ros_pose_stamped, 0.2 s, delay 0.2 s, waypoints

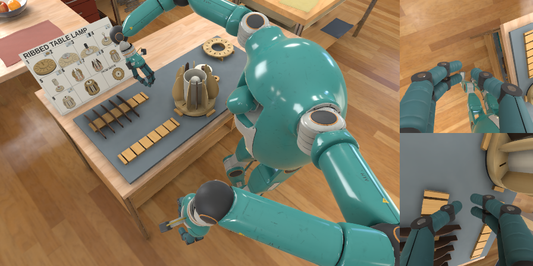R 440 -373 117, -32 30 -90, -70 56 44, 13, tips 0 -15 146, 12 14 147, -12 14 147. L 428 338 294, 21 -20 -96, 10 -97 22, 13, tips 0 16 146, 12 -15 147, -12 -14 147. Base. Camera 458 537 953, -17 -56 -81, -97 26 2
right_pose: {position: {x: 0.4400, y: -0.3732, z: 0.1172}, orientation: {x: 0.419, y: -0.879, z: -0.210, w: 0.084}}
right_gripper: {position: 0.0126}
right_thumb: {thumb_x: 0.0000, thumb_y: -0.0154, thumb_z: 0.1460}
right_index: {index_x: 0.0115, index_y: 0.0143, index_z: 0.1472}
right_middle: {middle_x: -0.0115, middle_y: 0.0143, middle_z: 0.1468}
left_pose: {position: {x: 0.4276, y: 0.3383, z: 0.2942}, orientation: {x: 0.988, y: 0.060, z: 0.099, w: 0.105}}
left_gripper: {position: 0.0128}
left_thumb: {thumb_x: 0.0000, thumb_y: 0.0155, thumb_z: 0.1458}
left_index: {index_x: 0.0115, index_y: -0.0148, index_z: 0.1472}
left_middle: {middle_x: -0.0115, middle_y: -0.0140, middle_z: 0.1465}
base: {forward: 0.0000, left: 0.0000, turn_left: 0.000}

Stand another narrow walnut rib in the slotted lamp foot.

right_pose: {position: {x: 0.5080, y: -0.3517, z: 0.1064}, orientation: {x: 0.726, y: -0.680, z: -0.093, w: 0.033}}
right_gripper: {position: 0.0122}
right_thumb: {thumb_x: 0.0000, thumb_y: -0.0146, thumb_z: 0.1460}
right_index: {index_x: 0.0115, index_y: 0.0140, index_z: 0.1471}
left_pose: {position: {x: 0.4275, y: 0.3377, z: 0.2946}, orientation: {x: 0.988, y: 0.060, z: 0.099, w: 0.105}}
left_thumb: {thumb_x: 0.0000, thumb_y: 0.0155, thumb_z: 0.1457}
left_index: {index_x: 0.0115, index_y: -0.0149, index_z: 0.1471}
